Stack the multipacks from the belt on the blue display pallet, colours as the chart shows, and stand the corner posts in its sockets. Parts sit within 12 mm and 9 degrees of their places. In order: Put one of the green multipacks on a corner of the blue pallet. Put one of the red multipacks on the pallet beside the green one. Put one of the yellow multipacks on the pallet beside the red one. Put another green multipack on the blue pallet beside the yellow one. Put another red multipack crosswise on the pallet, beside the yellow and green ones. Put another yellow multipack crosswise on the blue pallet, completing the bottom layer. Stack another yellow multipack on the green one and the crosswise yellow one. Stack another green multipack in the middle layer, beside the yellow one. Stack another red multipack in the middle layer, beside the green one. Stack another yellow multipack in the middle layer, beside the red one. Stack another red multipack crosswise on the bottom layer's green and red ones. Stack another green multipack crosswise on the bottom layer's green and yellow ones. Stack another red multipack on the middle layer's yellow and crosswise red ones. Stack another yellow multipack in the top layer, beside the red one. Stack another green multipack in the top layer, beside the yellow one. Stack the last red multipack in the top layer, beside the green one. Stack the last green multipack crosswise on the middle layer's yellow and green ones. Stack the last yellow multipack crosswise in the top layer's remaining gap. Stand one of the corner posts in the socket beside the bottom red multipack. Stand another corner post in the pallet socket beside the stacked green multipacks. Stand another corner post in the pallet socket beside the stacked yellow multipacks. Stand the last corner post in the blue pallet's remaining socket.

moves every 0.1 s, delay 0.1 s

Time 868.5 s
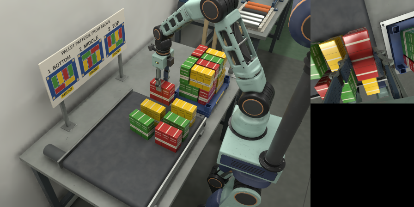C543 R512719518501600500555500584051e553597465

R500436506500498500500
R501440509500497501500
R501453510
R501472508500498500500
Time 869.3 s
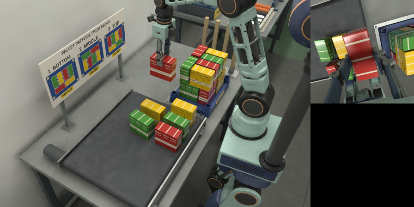C543 R512689523501600499550500586051e565590459

hold
hold
hold
R500498499
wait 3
B500499500
B499497500
R501498500 B497493500
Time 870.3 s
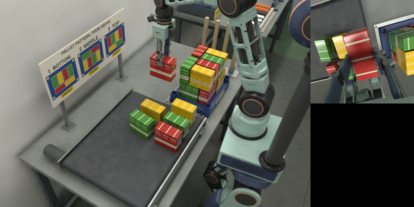C543 R512689523501600500550500586051e565590459

B496489500
B495485500
B494482500
B493479500
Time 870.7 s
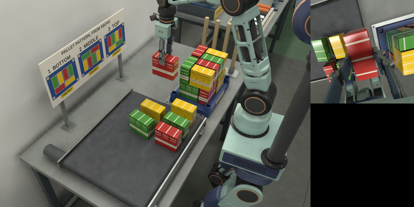C543 R515689526501600500550500586051e568590463

B492476500
B491473500
B490471500
B489468500
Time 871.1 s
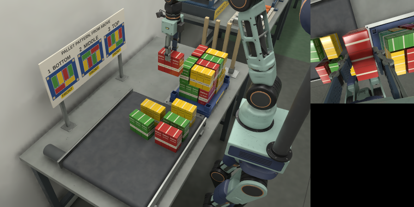C543 R522689534501600500550500586051e576590471

B489466500
B489465500
B488464500
B487462500
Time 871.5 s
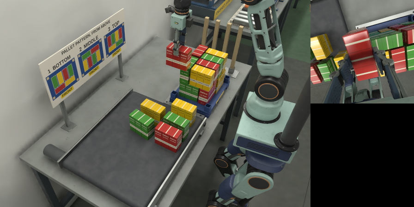C543 R533689546501600499550500586051e586590482

B487462500
B487462500
B487462500
B488462500
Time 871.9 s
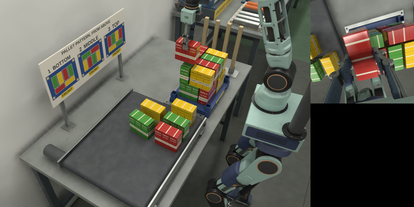C543 R545689559501600499550500586051e598590495

B488463500
B488465500
B488466500
B489467501
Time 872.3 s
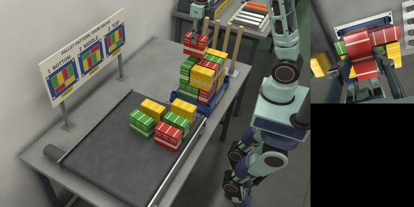C543 R556689572501600499550500586051e609590508

B490470500
B491472500
B492475500
B492478500
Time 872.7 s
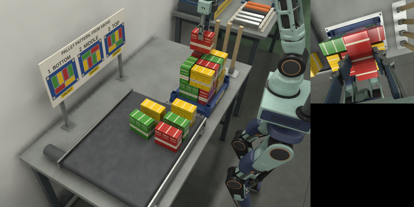C543 R566689582501600499550500586051e619590518

B493481500
B495484500
B496488500
B497491500
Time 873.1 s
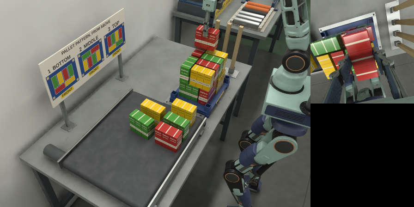C543 R572689589500600499550500586051e625590525

B498495500
hold
hold
R501503498
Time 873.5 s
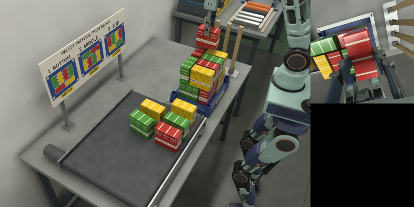C543 R574689591500600499550500586051e627590527

R503509498
R502512499
R501511499500501500500
R501507499
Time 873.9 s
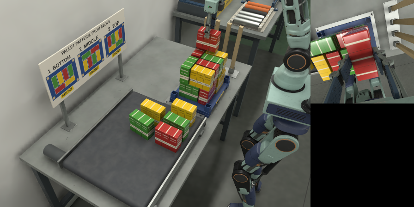C543 R574693590500600500550500586051e626590527

R501504499500500500510
R500502500
R500501500
hold
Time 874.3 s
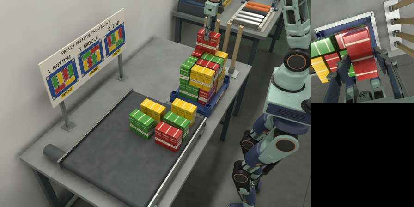C543 R575695590500600500551500586061e626591528

R501498500
R501488500
R500477499500499500500
R497467492500494500500
